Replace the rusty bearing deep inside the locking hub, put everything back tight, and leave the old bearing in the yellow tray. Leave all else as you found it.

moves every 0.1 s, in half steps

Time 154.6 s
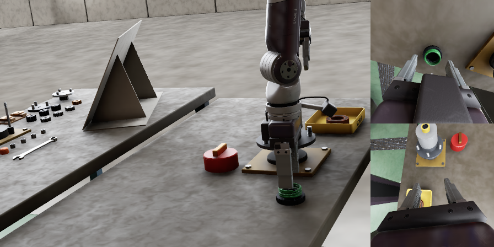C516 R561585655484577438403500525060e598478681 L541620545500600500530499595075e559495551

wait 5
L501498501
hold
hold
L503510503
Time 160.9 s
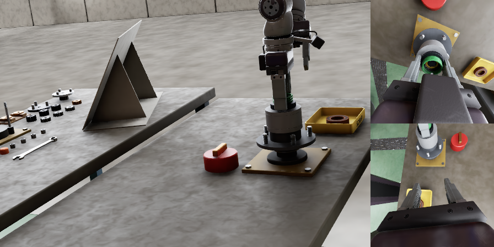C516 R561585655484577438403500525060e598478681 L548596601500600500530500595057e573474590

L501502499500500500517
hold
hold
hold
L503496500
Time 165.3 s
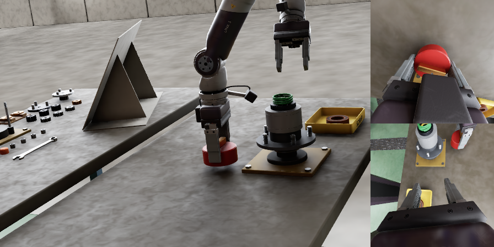C516 R561585655484577438403500525060e598478681 L508622606500600500530500595083e549511593

L508398499
L515386498
L525386496
L539390495
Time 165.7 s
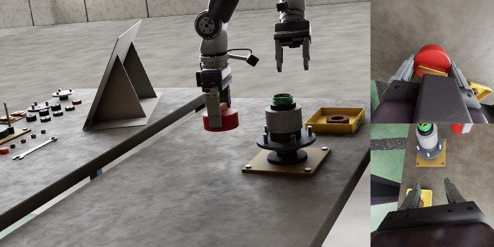C516 R562585655484577438403500525060e598478681 L511600606500600500530500595083e555493591

L553396494
L574412488
L593432486
L604454485
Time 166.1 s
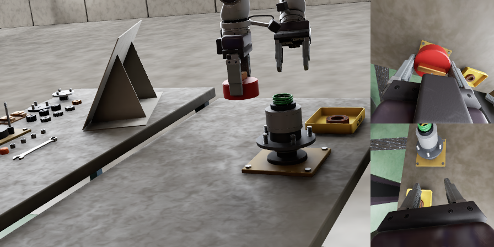C516 R561585655484577438403500525060e598478681 L524584604499600500530500595083e568474588

L607472485
L597488487
L580498488
L553510491
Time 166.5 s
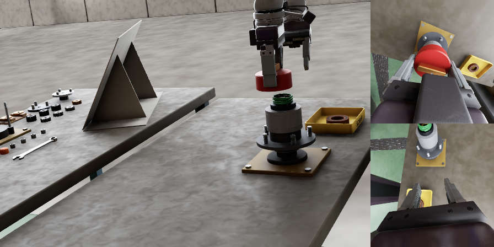C516 R562585655484577438403500525060e598478681 L545581601500600500530500595083e580466586

L531516495
L513512498
L507504498
hold
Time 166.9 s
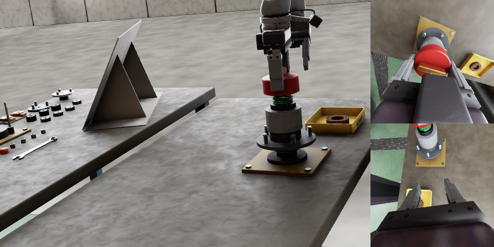C516 R561585655484577438403500525060e598478681 L547584601500600500530500595083e580466587

hold
hold
hold
L500514500
L500528500
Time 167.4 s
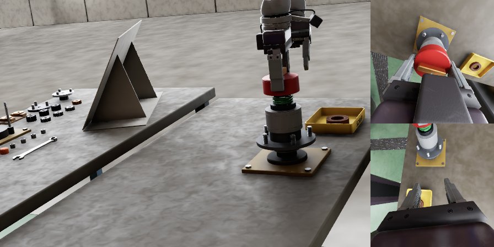C516 R562585655484577438403500525060e598478681 L547585601500600500530500595083e580467587

L500532500
L501526499
L504522498
L503518500
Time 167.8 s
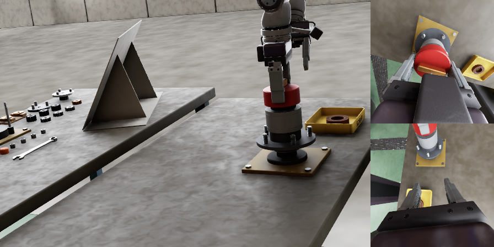C516 R561585655484577438403500525060e598478681 L547591601500600500530500595083e576471588

L503516500
L501516499
L500516500
L501520499
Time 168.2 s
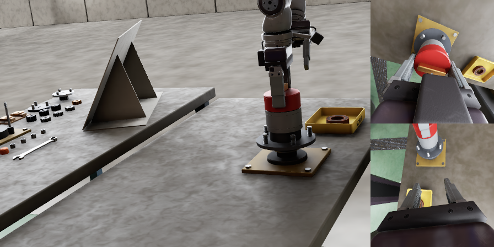C516 R562585655484577438403500525060e598478681 L547593601500600500530500595083e574473589

L501522499
hold
L501510499
L501502499
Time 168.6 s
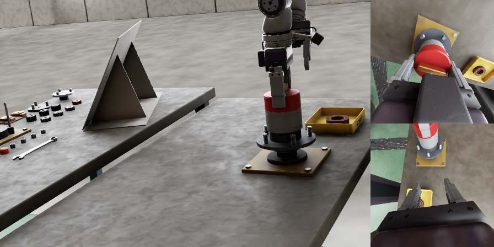C516 R562585655484577438403500525060e598479681 L547594601500600500530500595083e574473589

L501500499
hold
hold
L501498499
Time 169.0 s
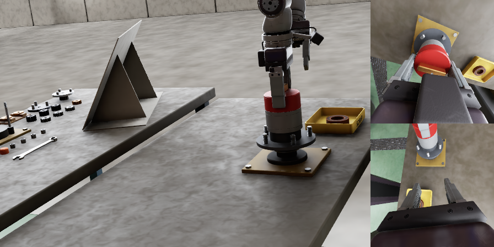C516 R562585655484577438403500525060e598479681 L547594601500600500530500595083e575473589

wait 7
L501498499500500500511
hold
hold
hold
hold
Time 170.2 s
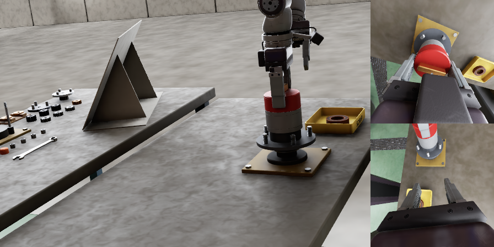C516 R562585655484577438403500525060e598478681 L547594601500600500530500595083e575473589

hold
hold
hold
L503496500
L503480500
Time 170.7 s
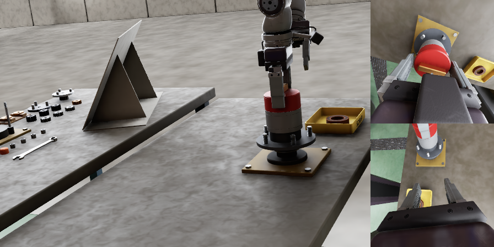C516 R561585655484577438403500525060e598478681 L547593601500600500530500595094e575473589

L501458499
L500430497
L498412487
L492416458
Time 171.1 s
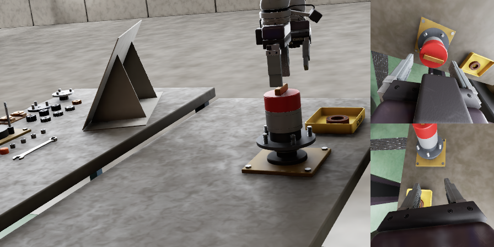C516 R562585655484577438403500525060e598478681 L547578599500600500530500595094e582465585

L484432427
L480460405
L477478397
L479492404
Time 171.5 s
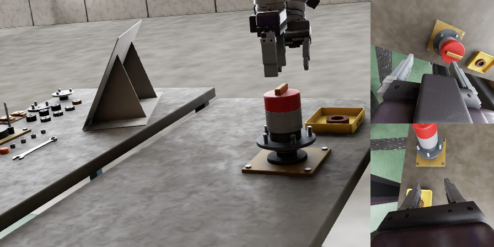C516 R561585655484577438403500525060e598478681 L542571580500600501530499595094e586459575

L482496417
L486500440
L493500459
L497500479
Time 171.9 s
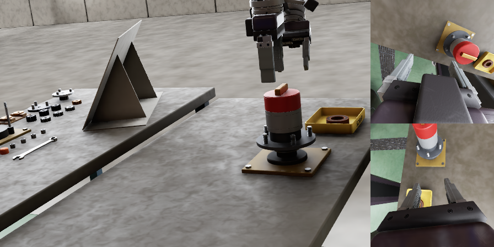C516 R561585655484577438403500525060e598478681 L540571569500600501530499595094e584460569

hold
hold
hold
hold
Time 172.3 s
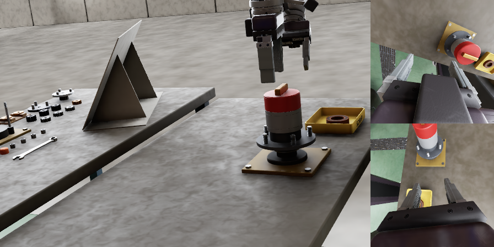C516 R561585655484577438403500525060e598478681 L539571569500600500530500595094e584460569

hold
hold
hold
hold
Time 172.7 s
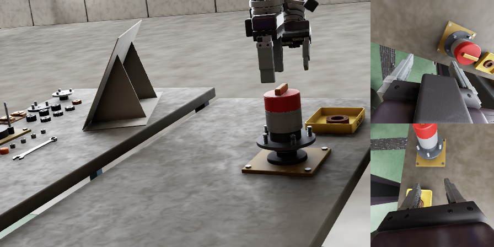C516 R561585655484577438403500525060e598478681 L539571569500600500530500595094e584460569

hold
hold
hold
hold
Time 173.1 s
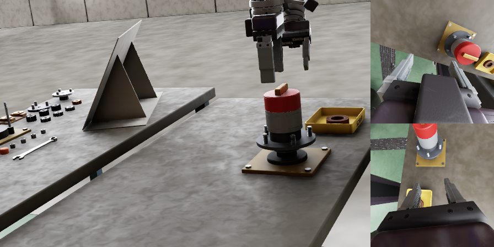C516 R561585655484577438403500525060e598478681 L539571569500600500530500595094e584460569

done
